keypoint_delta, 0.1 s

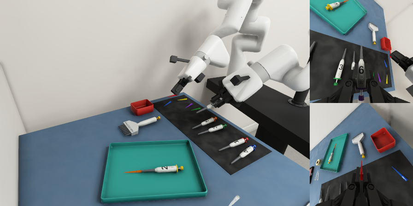R 99 353 756, -62 60 -51, -21 50 84, 6. L 239 350 650, -76 64 -6, -48 -51 72, 15. Camera 464, 1 49 87, 100 -1 0

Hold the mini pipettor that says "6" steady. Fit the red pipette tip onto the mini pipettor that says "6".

R491489497507491487512491474 L496487509498493520482485545
